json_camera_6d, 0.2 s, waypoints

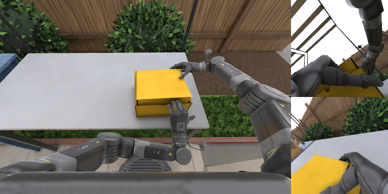R 180 -140 706, -82 55 15, -33 -67 67, 96, tips 37 -21 116, 22 96 125, 6 97 126, -12 97 122, -28 97 106. L 159 33 564, -2 -68 73, 2 73 69, 48, tips 98 16 85, 21 -46 124, 5 -49 124, -12 -50 121, -28 -49 109. Base. Head 0 54. Camera 631, 0 -57 -82
{"right": {"position": [0.180, -0.140, 0.706], "rotation": [-0.471, -0.497, -0.729, -0.327, -0.669, 0.667], "gripper": 0.096, "thumb": [0.037, -0.021, 0.116], "index": [0.022, 0.096, 0.125], "middle": [0.006, 0.097, 0.126], "ring": [-0.012, 0.097, 0.122], "little": [-0.028, 0.097, 0.106]}, "left": {"position": [0.159, 0.033, 0.564], "rotation": [1.000, -0.026, 0.005, 0.016, 0.728, 0.685], "gripper": 0.048, "thumb": [0.098, 0.016, 0.085], "index": [0.021, -0.046, 0.124], "middle": [0.005, -0.049, 0.124], "ring": [-0.012, -0.050, 0.121], "little": [-0.028, -0.049, 0.109]}, "base": [0.000, 0.000, 0.000], "head": [0.001, 0.949]}

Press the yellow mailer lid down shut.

{"right": {"position": [0.180, -0.138, 0.708], "rotation": [-0.471, -0.493, -0.732, -0.323, -0.675, 0.663], "gripper": 0.087, "thumb": [0.031, -0.018, 0.119], "index": [0.021, 0.091, 0.127], "middle": [0.006, 0.089, 0.126], "ring": [-0.013, 0.095, 0.122], "little": [-0.027, 0.096, 0.107]}, "left": {"position": [0.159, 0.034, 0.563], "rotation": [1.000, -0.025, 0.002, 0.017, 0.721, 0.693], "gripper": 0.051, "thumb": [0.098, 0.015, 0.085], "index": [0.022, -0.051, 0.126], "middle": [0.005, -0.049, 0.124], "ring": [-0.012, -0.050, 0.121], "little": [-0.027, -0.049, 0.109]}, "base": [0.000, 0.000, 0.000], "head": [0.002, 0.948]}
